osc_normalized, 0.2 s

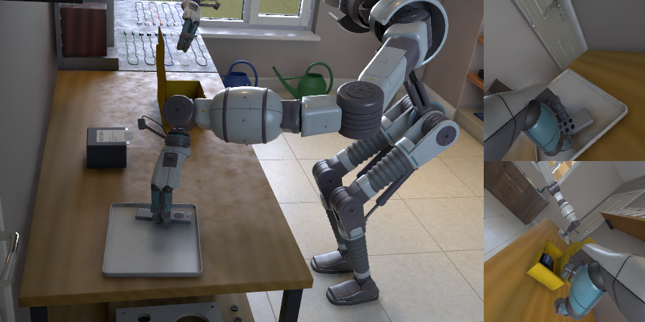R 692 -320 925, 31 22 -92, 12 95 27, 46, tips 21 25 153, 30 91 155, 6 91 155. L 864 565 784, 0 0 -100, -25 -97 0, 33, tips 22 -30 153, 30 -83 154, 6 -84 154. Base. Camera 1028 1817 1633, -24 -85 -48, -97 22 9

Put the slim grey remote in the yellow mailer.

[0.000, 0.000, 0.000, 0.000, 0.000, 0.000, 0.22, 0.000, 0.000, 0.000, 0.000, 0.000, 0.000, 0.000, 0.000, 0.000, 0.001, -0.001, 0.032, 0.000, 0.000, 0.000, 0.69, 0.000, 0.000, 0.000, 0.000, 0.000, 0.000, 0.000, 0.000, 0.000, 0.000, 0.000, 0.000]
